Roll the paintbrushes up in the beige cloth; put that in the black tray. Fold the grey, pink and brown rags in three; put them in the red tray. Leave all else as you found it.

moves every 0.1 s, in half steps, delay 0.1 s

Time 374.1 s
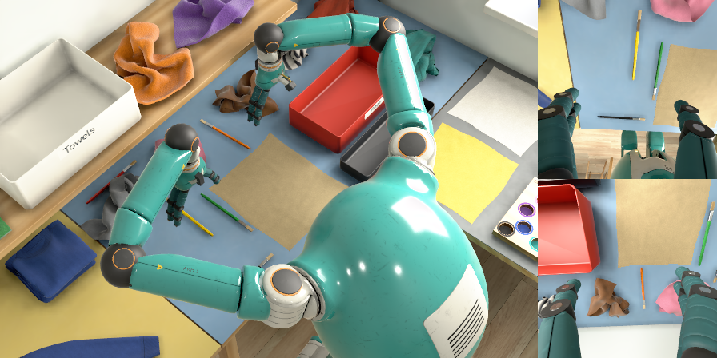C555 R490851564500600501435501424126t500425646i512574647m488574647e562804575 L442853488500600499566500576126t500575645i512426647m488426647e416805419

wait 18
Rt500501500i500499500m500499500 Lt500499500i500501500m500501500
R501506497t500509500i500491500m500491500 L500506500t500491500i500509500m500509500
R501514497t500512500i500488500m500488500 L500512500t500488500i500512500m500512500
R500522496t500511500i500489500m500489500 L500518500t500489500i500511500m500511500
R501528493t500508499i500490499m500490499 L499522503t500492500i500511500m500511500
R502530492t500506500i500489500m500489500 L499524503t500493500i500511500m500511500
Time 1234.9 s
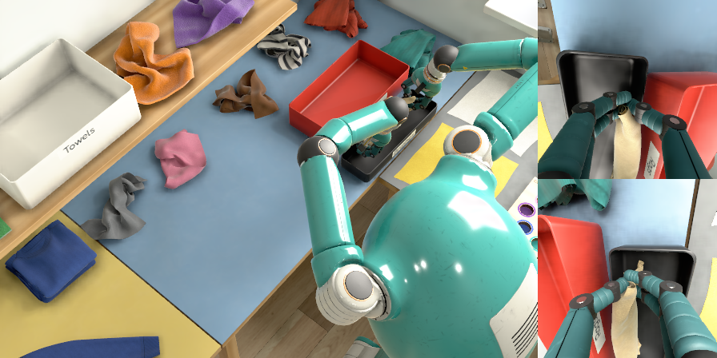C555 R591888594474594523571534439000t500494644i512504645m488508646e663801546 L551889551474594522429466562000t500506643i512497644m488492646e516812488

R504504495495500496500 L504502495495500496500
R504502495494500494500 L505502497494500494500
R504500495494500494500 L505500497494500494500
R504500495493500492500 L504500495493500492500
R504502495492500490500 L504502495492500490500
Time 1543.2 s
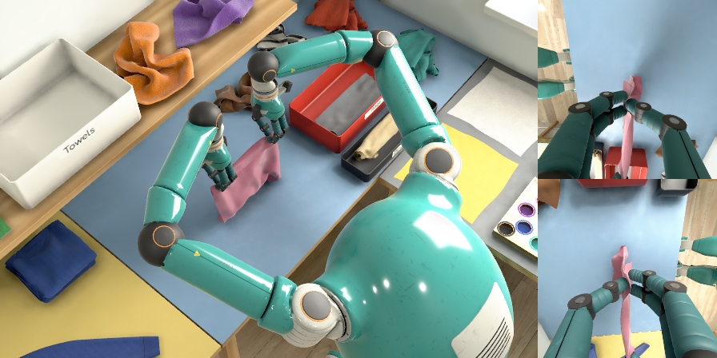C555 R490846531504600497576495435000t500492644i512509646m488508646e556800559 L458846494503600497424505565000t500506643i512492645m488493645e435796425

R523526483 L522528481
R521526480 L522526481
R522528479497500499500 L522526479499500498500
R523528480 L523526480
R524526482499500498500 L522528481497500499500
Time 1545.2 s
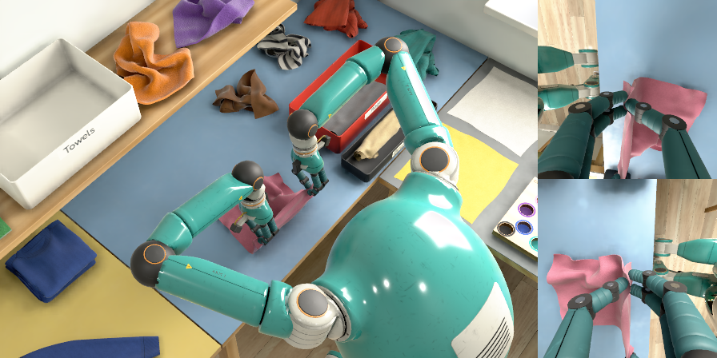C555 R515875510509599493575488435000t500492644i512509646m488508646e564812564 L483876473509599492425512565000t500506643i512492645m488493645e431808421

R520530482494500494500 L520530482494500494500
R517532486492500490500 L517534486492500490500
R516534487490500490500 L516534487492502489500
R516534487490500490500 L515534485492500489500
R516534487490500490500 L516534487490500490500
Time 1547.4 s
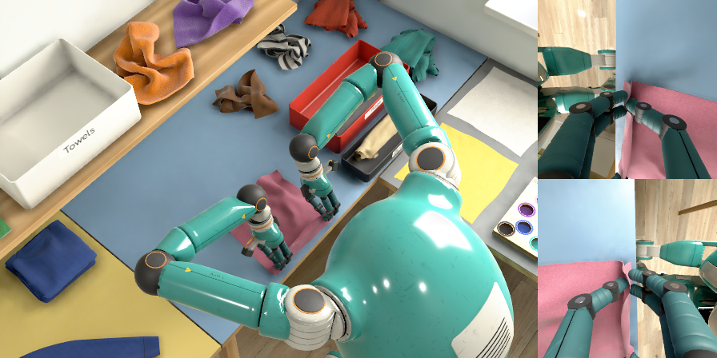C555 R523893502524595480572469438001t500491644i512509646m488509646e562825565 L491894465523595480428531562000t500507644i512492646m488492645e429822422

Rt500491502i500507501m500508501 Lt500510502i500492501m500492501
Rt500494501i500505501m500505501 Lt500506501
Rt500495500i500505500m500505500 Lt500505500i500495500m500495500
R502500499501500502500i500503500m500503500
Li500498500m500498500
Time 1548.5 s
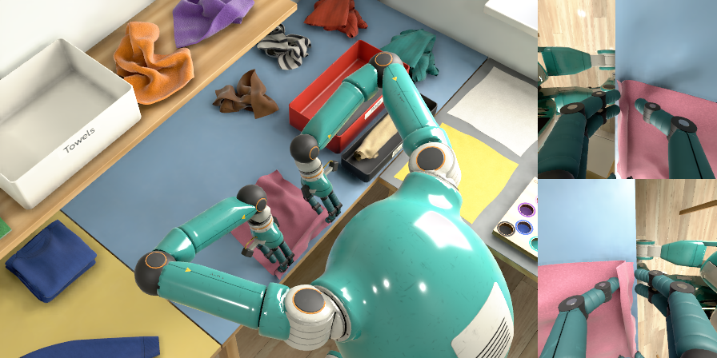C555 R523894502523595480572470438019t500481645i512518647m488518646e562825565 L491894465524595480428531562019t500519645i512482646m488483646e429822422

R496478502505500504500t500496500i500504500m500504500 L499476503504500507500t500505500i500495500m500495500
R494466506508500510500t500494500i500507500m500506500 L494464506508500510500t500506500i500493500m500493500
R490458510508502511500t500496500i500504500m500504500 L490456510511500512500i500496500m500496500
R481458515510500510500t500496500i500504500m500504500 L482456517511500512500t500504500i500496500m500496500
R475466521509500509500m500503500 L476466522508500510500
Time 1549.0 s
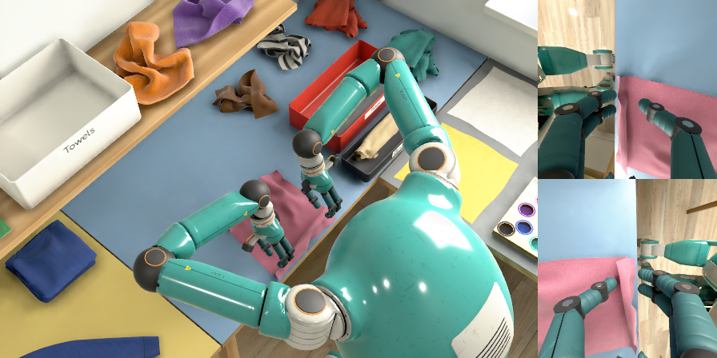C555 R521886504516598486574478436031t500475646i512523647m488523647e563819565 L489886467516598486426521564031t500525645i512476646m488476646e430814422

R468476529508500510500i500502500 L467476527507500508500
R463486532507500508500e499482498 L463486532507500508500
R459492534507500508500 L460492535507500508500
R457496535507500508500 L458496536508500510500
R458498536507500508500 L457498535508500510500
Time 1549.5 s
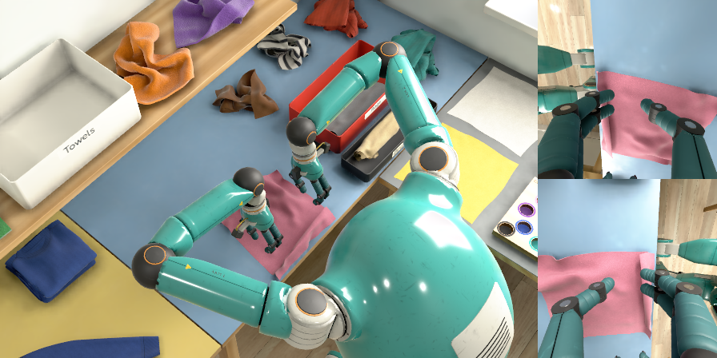C555 R511881512508599493575489435035t500473646i512526647m488526647e563815564 L480881476508599493425511565035t500527645i512474646m488474646e430812422

R460498535507500508500 L459496534507500508500e501494502
R468498529507500508500 L468496529506500506500e502490504
R477498520505500504500 L477496520503500505500
R488496511 L488496511
hold
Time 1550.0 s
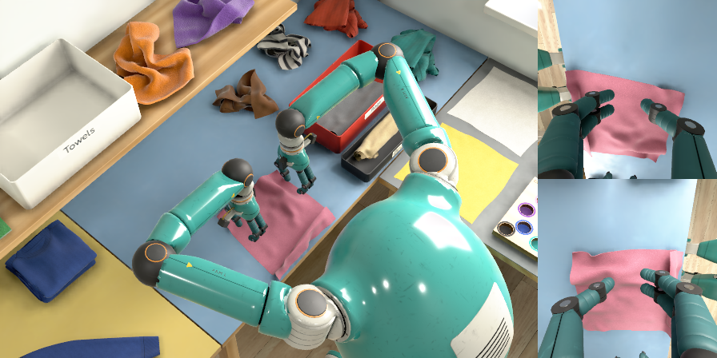C555 R503880520503600497575496434035t500473646i512526647m488526647e561816564 L471880483502600497424503565035t500527645i512474646m488474646e431810422

L500502500
hold
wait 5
R498508501501500502500 L500508504502502499500
R497516504501502502500e503500501 L499516510502504499500
R498526508 L494526515501506502500
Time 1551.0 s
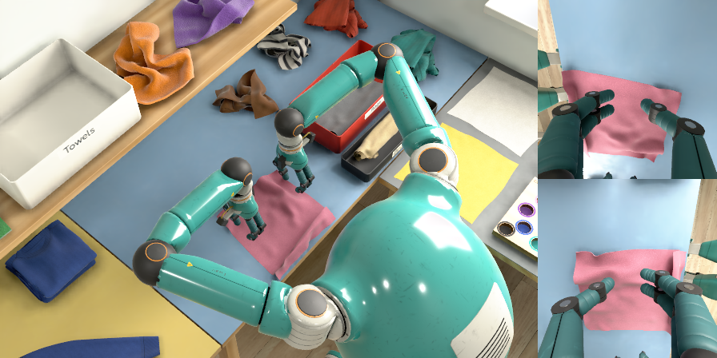C555 R502881520502600498575497434035t500473646i512526647m488526647e561816564 L471882484502600498425503566035t500527645i512474646m488474646e431811423

R497534511501502502500 L494530519501508502500
R497538511501504502500 L495536521503510501500
R497534511 L495534521503510501500
R496534509501502502500 L495536516503508501500
R497534506501502502500 L496534514
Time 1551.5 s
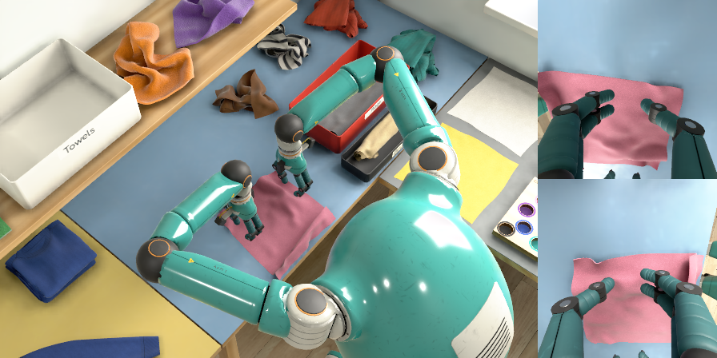C555 R502890523502600498574498432035t500473646i512526647m488526647e562821565 L469890489501600499431502572035t500527645i512474646m488474646e432816427

R497528504 L498530508500502500500
R501520502 L499522503
R500510500 L500512500
hold
hold
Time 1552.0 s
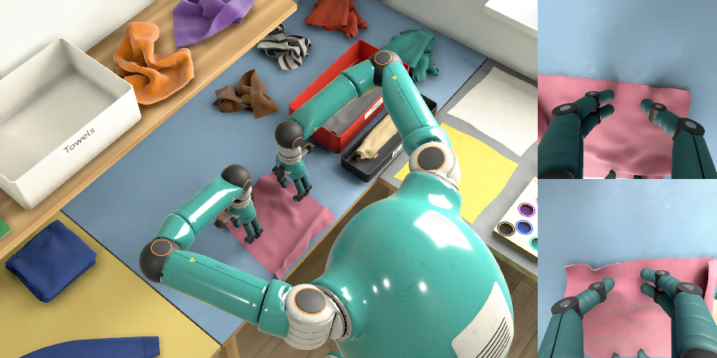C555 R501896524501600499573499432035t500473646i512526647m488526647e561823565 L469896490501600499432502573035t500527645i512474646m488474646e432820428

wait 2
R501502502 L500502500
R501504502 L500504500
R502506499 L500506500
R502508499 L500508500
R500508500 L499508498
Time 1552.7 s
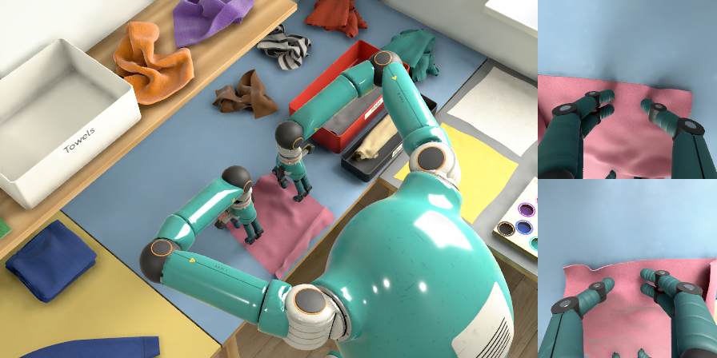C555 R501897524501600499573499432035t500473646i512526647m488526647e562824565 L469897490501600499432502573035t500527645i512474646m488474646e432820428

R501508502 L499508498
R500500500 L500500500
Rt500499500
Li500499501
hold
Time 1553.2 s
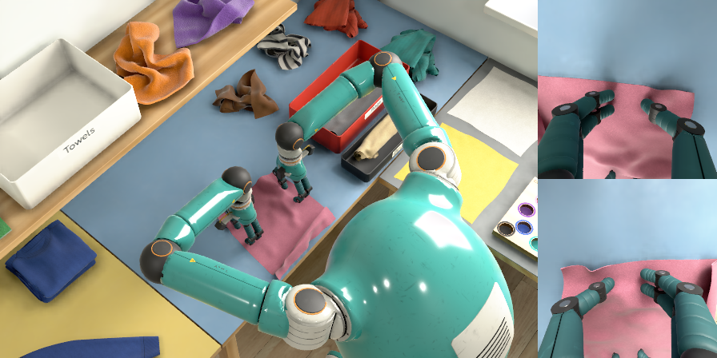C555 R502897524501600499573499432036t500473645i512526647m488526647e562824565 L469898490501600499432502573035t500527645i512475646m488474646e432820428

hold
hold
hold
R500502500 L498502501
L498504501
R500504500
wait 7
Rt500501500
hold
hold
Ri500500501
R500502500t500500501
hold
L499504498
R502504504
R503504505 L498504496
R504502507 L496504497
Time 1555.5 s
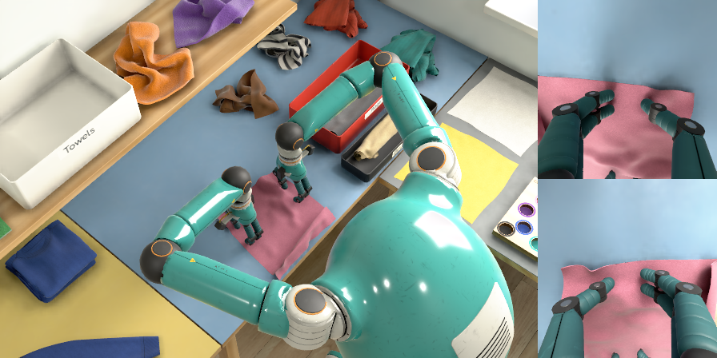C555 R502897524501600499573499432035t500474646i512526647m488526647e562824565 L469898490502600499432502573035t500527645i512474646m488474646e432820428

R506502506 L496504497
Rt500500499
R502502504i500501499
hold
hold
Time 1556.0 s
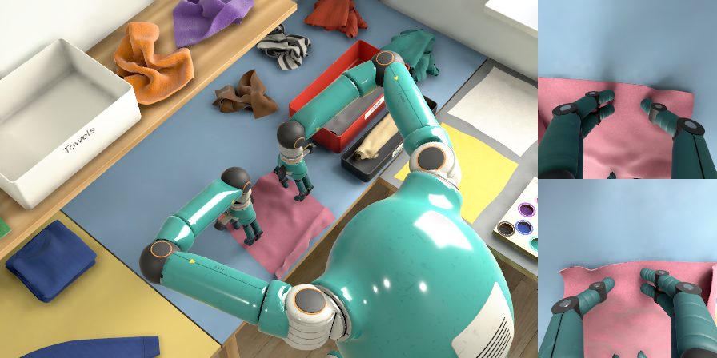C555 R502897525501600499573498432035t500474645i512526647m488526647e563824565 L469898490502600499432502573035t500527645i512475646m488474646e432820428

hold
Rt500499500
R500502500
R500504500i500500501 Li500499501
R500506500 L499506498
Rt500500501
hold
L497508499
R500506500 Li500498501
Rt500499500
Li500498501
R500506500500500500500
Rt500501500i500498500m500498500 Lt500499500i500500501m500501500
Rt500504499 Lt500497500i500502500m500502500
Rt500508498i500494499m500495499 L497506499t500493498i500506499m500505499
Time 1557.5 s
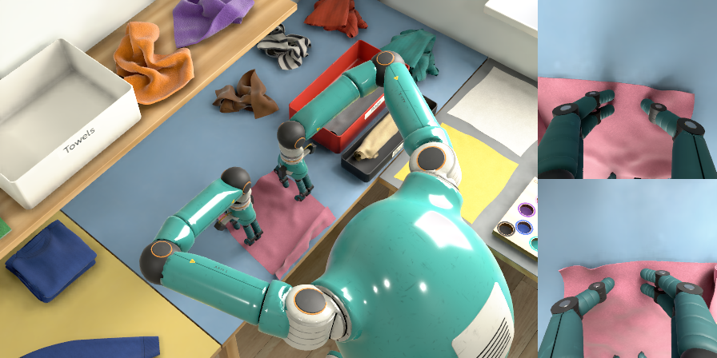C555 R503897525501600499573499432035t500474645i512526646m488525646e563824565 L469898490502600499432502573035t500527645i512475646m488475646e432821428

Rt500511497i500491498m500492498 Lt500489497i500509498m500508498
Rt500509497i500491498m500492498 Li500509498
R498504501500500500500t500507499i500493499m500493499 Lt500493498i500507499m500506499
Rt500505499i500495499 L499504498i500505500m500505500
R500504500i500496500m500496500 L499506498t500497500i500505500
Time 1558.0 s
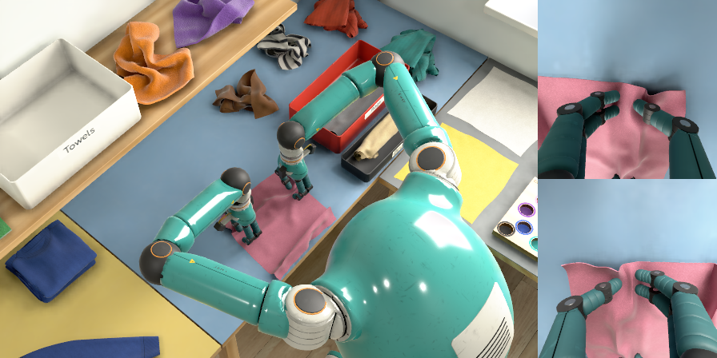C555 R502898525501600499573499432014t500485643i512517644m488516645e563824565 L468898490502600499432502573015t500515642i512483644m488483644e431821428

Rt500503500i500497500 Lt500497500m500503500
R500504500499500498500t500501501 Li500504500
Lt500497500i500505500m500502500
R498506501i500499501 L496506502499500498500m500502500
Rt500501501 Lt500498500i500504500m500502500
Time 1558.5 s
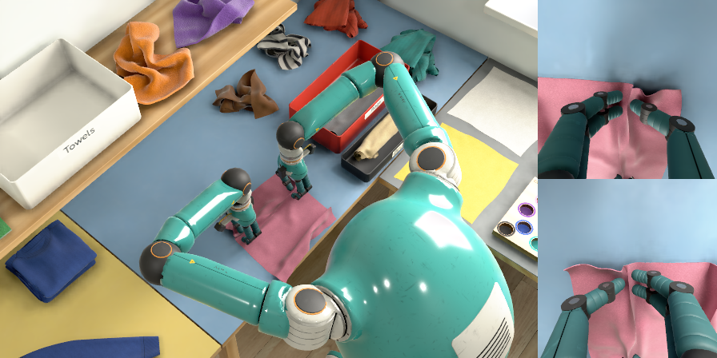C555 R502898525502600499573498432008t500488643i512514644m488513645e563824565 L469898490502600499432502573007t500511642i512487644m488487644e432821428

Rt500501500i500498500m500498500 L498506501m500502500
Rt500502500i500497500 Lt500498500i500503500m500502500
R500506500t500504499i500496500m500496500 Lm500502500
Ri500496500 L498506501t500498500m500502500
R501504502499500498500t500504499i500496500m500496500 Lt500497500i500503500m500503500
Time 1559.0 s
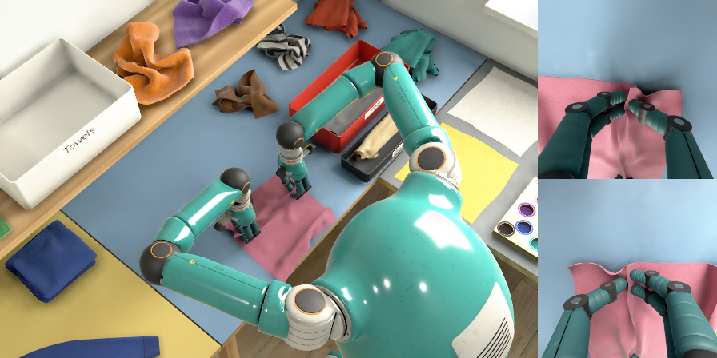C555 R503898525502600499573498432003t500491643i512510644m488510645e563824565 L468898490502600499432503573002t500510642i512490644m488490644e432821428

Rt500505498i500496499m500496499 Lt500496499
R499506503i500496499m500496499 L498508501i500504499m500504499
Lt500495498i500505499
Ri500496499 L498506501497500499500
hold
R499506503497500499500
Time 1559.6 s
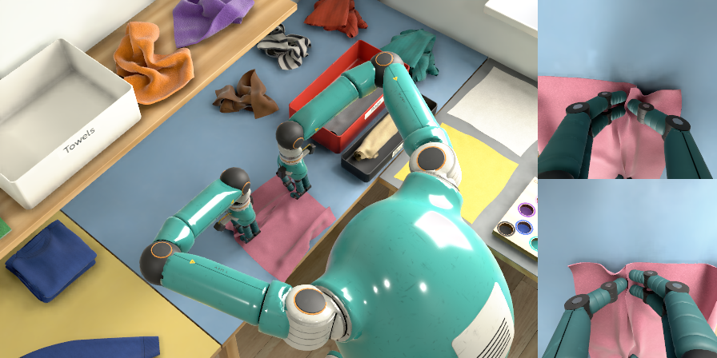C555 R503898525502600498573497432001t500491643i512510644m488509645e562824565 L468898490503600497432504573001t500509643i512491644m488491645e432821428

Lm500504499
hold
R498504501
hold
R499506503
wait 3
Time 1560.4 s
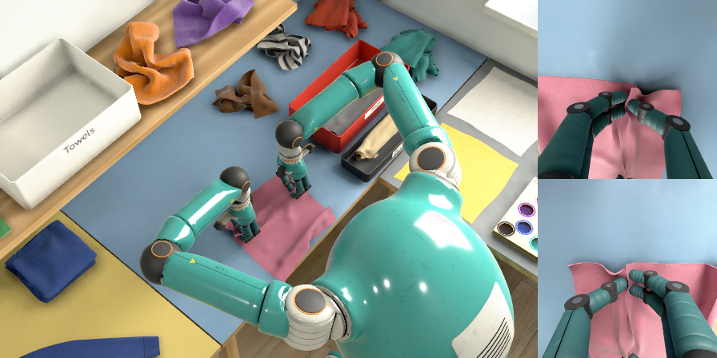C555 R502898525503600497573496432001t500491643i512510645m488509645e563825565 L468898490503600497432504573001t500509643i512491644m488491645e432821428

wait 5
R499496503 L498498501500498500500
R499486503502502499500 L500488500500494500500
R500470500m500496499 L503472501500492500500t500496499i500503499m500503499
R501460497t500504499i500496499 L504460498500492500500t500496499i500503499
R502456499 L504456495m500503499
R502458499500498500500m500497499 L504456495500496500500t500496498i500504499m500504499
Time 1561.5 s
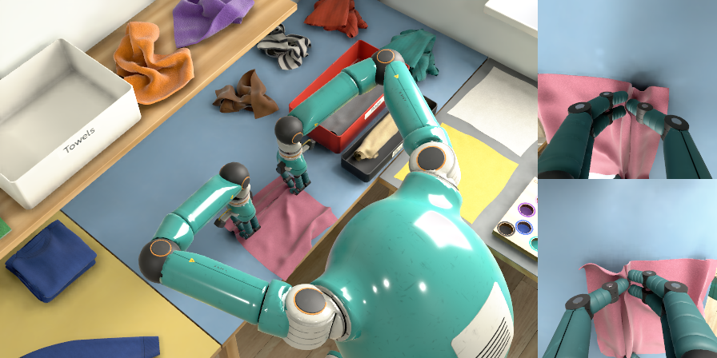C555 R503891525503600498572496431000t500493642i512508645m488508645e563821565 L469892490503600497428504569000t500507643i512493644m488492645e432817427

R502458499500496500500t500504499i500496499m500496499 L505456497500496500500
R500456500500496500500 L504458495t500495498
R498456501t500505499 L503458496500498500500i500504499
R496458502500498500500t500505498i500495498 L500458500
R496458505m500495498 L496456502499498498500
